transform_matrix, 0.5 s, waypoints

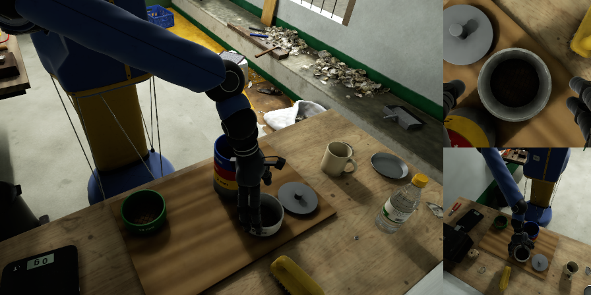R 952 129 96, 25 19 -95, 60 -80 0, 143, tips 0 -83 176, 15 82 178, -15 82 178. Base. Camera 1280 -245 756, -59 42 -69, 55 84 4
matrix: 0.756 0.604 0.251 0.952 0.575 -0.797 0.186 0.129 0.312 0.004 -0.950 0.096; gripper: 0.143; thumb: 0.000 -0.083 0.176; index: 0.015 0.082 0.178; middle: -0.015 0.082 0.178
base: 0.000 0.000 0.000

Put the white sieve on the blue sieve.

matrix: 0.757 0.604 0.251 0.957 0.575 -0.797 0.186 0.132 0.312 0.003 -0.950 0.061; gripper: 0.138; thumb: 0.000 -0.079 0.176; index: 0.015 0.078 0.177; middle: -0.015 0.077 0.178
